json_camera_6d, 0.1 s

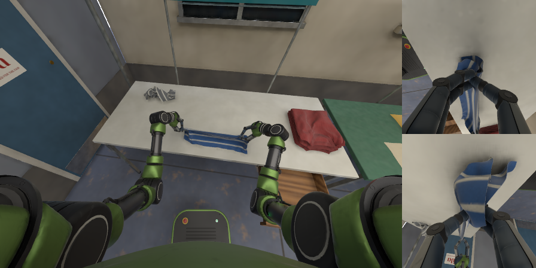R 269 13 875, -55 37 75, 4 91 -41, 0, tips 0 -6 146, 12 7 147, -12 8 147. L -133 -34 909, 28 48 83, 31 -87 39, 0, tips 0 10 143, 12 2 145, -12 1 145. Base. Head 0 55. Camera 1613, 0 -57 -82
{"right": {"position": [0.269, 0.013, 0.875], "rotation": [0.838, 0.200, 0.509, 0.035, 0.909, -0.415], "gripper": 0.000, "thumb": [0.000, -0.006, 0.146], "index": [0.012, 0.007, 0.147], "middle": [-0.012, 0.008, 0.147]}, "left": {"position": [-0.133, -0.034, 0.909], "rotation": [-0.909, -0.151, 0.388, 0.311, -0.866, 0.392], "gripper": 0.000, "thumb": [0.000, 0.010, 0.143], "index": [0.012, 0.002, 0.145], "middle": [-0.012, 0.001, 0.145]}, "base": [0.000, 0.000, 0.000], "head": [0.000, 0.960]}

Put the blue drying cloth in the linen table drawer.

{"right": {"position": [0.275, 0.007, 0.913], "rotation": [0.856, 0.215, 0.469, 0.032, 0.885, -0.464], "gripper": 0.000, "thumb": [0.000, 0.028, 0.122], "index": [0.012, -0.021, 0.131], "middle": [-0.012, -0.019, 0.132]}, "left": {"position": [-0.132, -0.042, 0.946], "rotation": [-0.912, -0.138, 0.387, 0.312, -0.846, 0.433], "gripper": 0.000, "thumb": [0.000, -0.017, 0.126], "index": [0.012, 0.024, 0.131], "middle": [-0.012, 0.023, 0.131]}, "base": [0.000, 0.000, 0.000], "head": [-0.001, 0.957]}
